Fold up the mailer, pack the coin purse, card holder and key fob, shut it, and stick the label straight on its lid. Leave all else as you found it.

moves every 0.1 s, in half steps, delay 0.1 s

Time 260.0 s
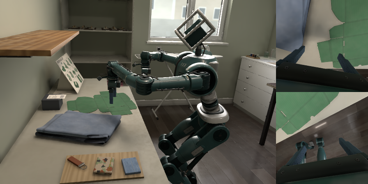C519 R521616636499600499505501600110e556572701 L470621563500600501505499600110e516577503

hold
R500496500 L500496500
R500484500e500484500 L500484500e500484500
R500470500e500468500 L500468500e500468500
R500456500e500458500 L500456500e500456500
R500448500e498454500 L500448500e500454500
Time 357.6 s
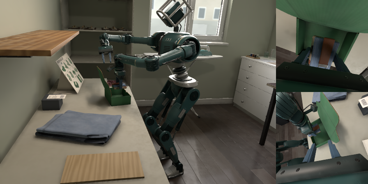C519 R445576651522577440404506472040e478545745 L470627628501600500464500593074e528565580

R480466447480472514500 L488592497e504538519
R492488481 L496584498e506536517
R498498500 L500568498
R500500502500500502500 L500550498500500502514
L500528498
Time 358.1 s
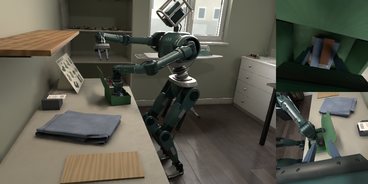C519 R443572646524574437407500464040e476545738 L469645627500600500464500593079e529574584

L500510500500500500500
hold
R500500500 L502490500
L500446500
L500400496500500500494
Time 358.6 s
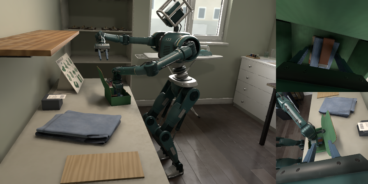C519 R443573646524574437407500464040e476545738 L469638627500600500465500594088e529573583

L504388482502508502500e503446456
L510406463505518505500e517452442
L518430434509536507494
L527450411513552510500
L531462397515558512494
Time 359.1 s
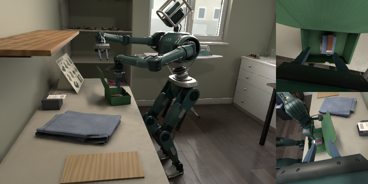C519 R443573646524574437407500464040e476545738 L473619614495600507489493599076e537562566

L531464395514558514500
L528466399515558512494
L521466406517558512500
L499470421519558512494
L475472439521558511500
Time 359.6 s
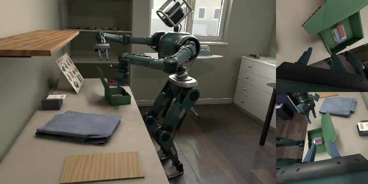C519 R443572646524574437407500464040e476545738 L479609588491596526543480588058e555560550

L453474456525556509494
L442474467525554509500
L448480478519546506494
L460484483515536506500
L465488486513530506494
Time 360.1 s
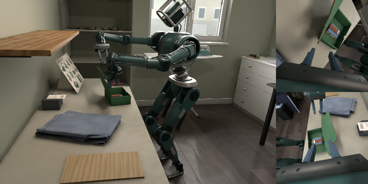C519 R443573646524574437407500464040e476545738 L466603579501587549579469553042e541558561

L469488486511524505500
L483494492506514503500
hold
hold
L500500500
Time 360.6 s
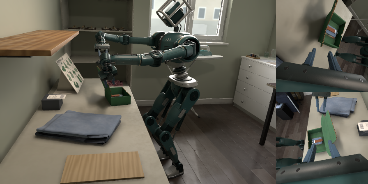C519 R443572646524574437407500464040e476545738 L463602578504585552584469545040e533555569

hold
L498502504500500500490
L492508519
L484514536
L478516546
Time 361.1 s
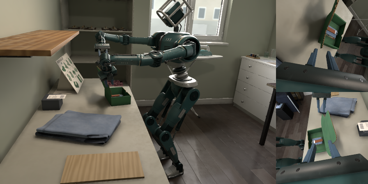C519 R443573646524574437407500464040e476545738 L461603582504585552584469545030e532556571

L481514540
L489508525
hold
hold
L500500498500500500470
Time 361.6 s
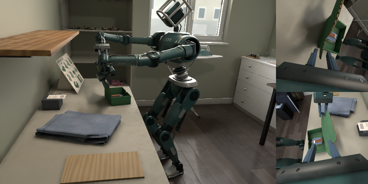C519 R443573646524574437407500464040e476545738 L458605587504585552584469545030e529557574

hold
L500500500
hold
hold
hold
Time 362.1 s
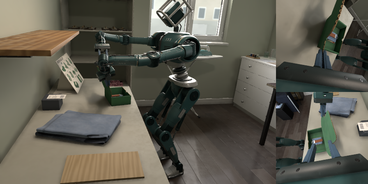C519 R443573646524574437407500464040e476545738 L458605587504585552584469545002e529557574

hold
hold
L510498503497504512500e534504454
L517496506493510523500e561514427
L525498507492512529500
L525498509490512529500
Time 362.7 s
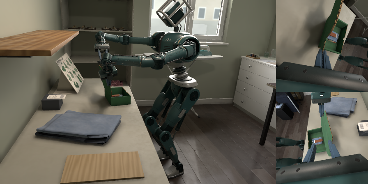C519 R443572646524574437407500464040e476545738 L461604588494587548590483541002e539559563

L523498509491512527500
R500502500500500500490 L519500506493510521500
R506518483 L512500503495506511500
R517544462
R525562447 L500502500500502500500
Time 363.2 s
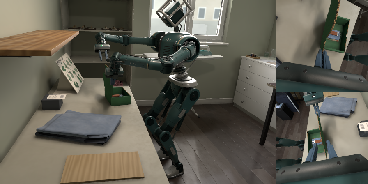C519 R445577642524574437407500464030e476547736 L465604590483588544593500536002e549561555

R525564445
R517544462
R508520485
hold
R500500500500502500470
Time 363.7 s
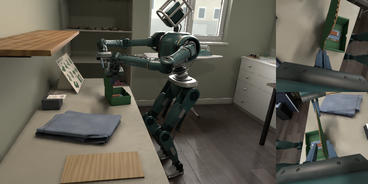C519 R448586634524574437407500464030e476552731 L465604590483588544593500536002e548561555

hold
R500500500500500500500
hold
hold
R500500500
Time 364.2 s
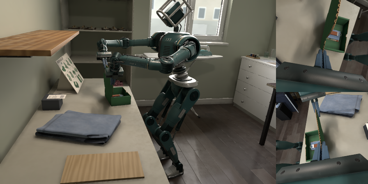C519 R448586634524574437406500465002e476552731 L465604590484588544593500536002e548561555

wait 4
R500498500
hold
hold
R506500503491498523500e502494531
R511500505485498544500
R515502508479500554500
R513502506479498554500
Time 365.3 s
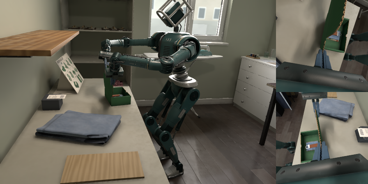C519 R451587635501570429411468467002e477552742 L465604590483588544594500535002e548561555

R513504506479498554500
R513506506479498554500
R513506506479498554500
R512506503480498552500
R512508503480498552500
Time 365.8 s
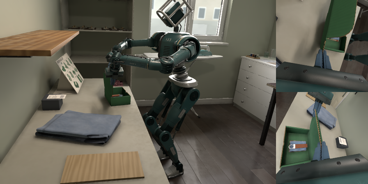C519 R453589636473552419434429476002e482557754 L465604590483588544594500535002e548561555

R512508503480498552500
R510510503480496552500
R508510501479496554500
R506512501477498556500
R506512501477498556500
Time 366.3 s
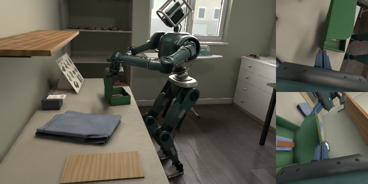C519 R455592637456519412476403491002e494582758 L465604590483588544594500535002e548561555

R504512500479498556500
R502512500479498556500
R500514500479498556500
R500516500479498554500
R500514500486500537500
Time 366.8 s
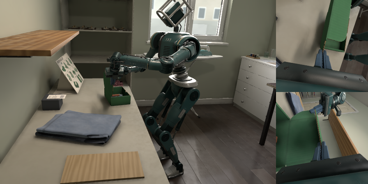C519 R455596637458480411526404509002e523613746 L465604590483588544594500535002e549561555

R502506500492502513538
R500494498504500486500
R500484498512498463500
R502482498518498450500
R504484502519500446500
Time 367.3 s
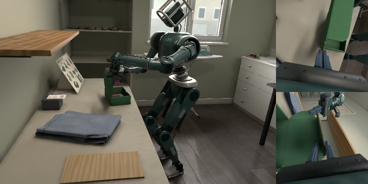C519 R456593636455496411505400502035e511603754 L465604590484589544593500535002e548561555

R506480521520500448500
R513472542522500448500e424352559
R518466554522500448500
R521466557520498448495
R504480547522500452500
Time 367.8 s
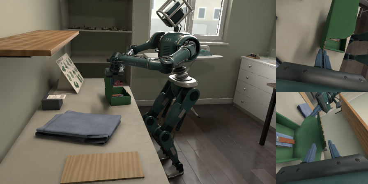C519 R460586649461534414458411484035e493566769 L465604590484588544593500536002e548561555

R480498532525502457500
R463512524527504459500
R459516523527506457500
R461516524528506455500e479462473
R459516525530506453500e476480467
